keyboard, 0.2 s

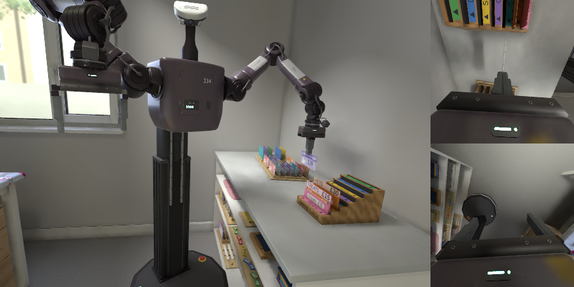R -267 64 470, 0 100 0, -81 0 -59, 110. L 455 212 978, 0 100 0, -100 0 -9, 0. Base. Camera 1198, 1 19 98, 100 -4 0

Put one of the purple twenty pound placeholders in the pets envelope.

L> a4 r5 s48
